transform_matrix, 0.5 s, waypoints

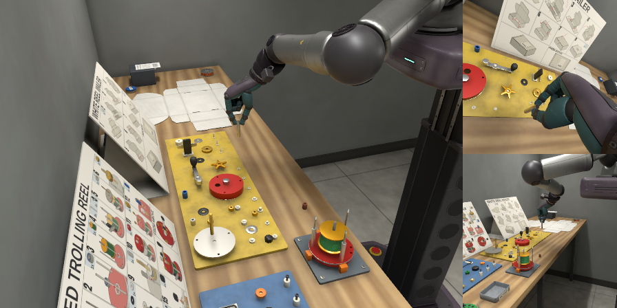R 483 -163 142, 0 0 -100, 96 -29 0, 0, tips 15 37 124, 16 57 126, 6 44 67, -9 41 60, -21 40 54. Base. Camera 629 773 614, -11 -84 -53, -99 15 -3
matrix: 0.295 0.956 0.003 0.483 0.956 -0.295 0.002 -0.163 0.002 0.003 -1.000 0.142; gripper: 0.000; thumb: 0.015 0.037 0.124; index: 0.016 0.057 0.126; middle: 0.006 0.044 0.067; ring: -0.009 0.041 0.060; little: -0.021 0.040 0.054
base: 0.000 0.000 0.000

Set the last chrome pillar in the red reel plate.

matrix: 0.627 0.779 -0.007 0.401 0.779 -0.627 -0.001 0.029 -0.005 -0.005 -1.000 0.160; thumb: 0.016 0.042 0.123; index: 0.017 0.051 0.124; ring: -0.010 0.041 0.060
